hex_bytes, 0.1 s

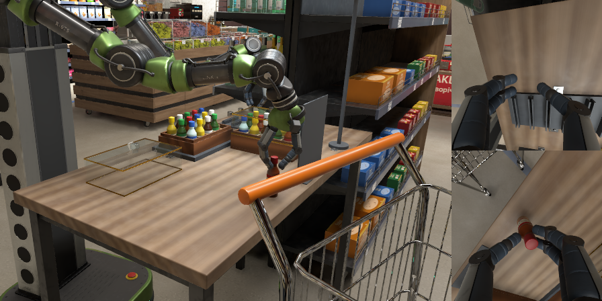R 135 353 954, -17 99 -4, -96 -17 -21, 17, tips 0 -18 145, 12 17 146, -12 15 147. L 135 371 1726, -12 99 10, 73 16 -66, 32, tips 0 26 145, 12 -24 147, -12 -24 147. Base. Camera 1283, 1 32 95, 100 -3 0

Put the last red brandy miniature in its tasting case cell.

800800800800800800EDD80080F8008008008008007EF801800800800800800800BDB800800800800800800800800800800800800
